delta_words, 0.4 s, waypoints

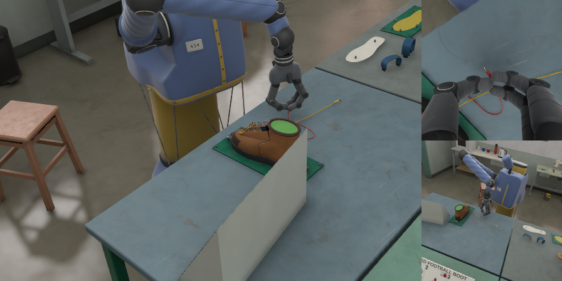R 171 1073 1614, 5 100 -4, 96 -4 28, 0, tips 0 -8 158, 15 8 160, -15 6 159. Base. Camera 1911, -5 59 80, 100 9 0

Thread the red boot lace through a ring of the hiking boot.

R left 32 up 79 near 52 tipnear 7 ccw 28 tipright 14t500501499i500499499m500500499 B500500500
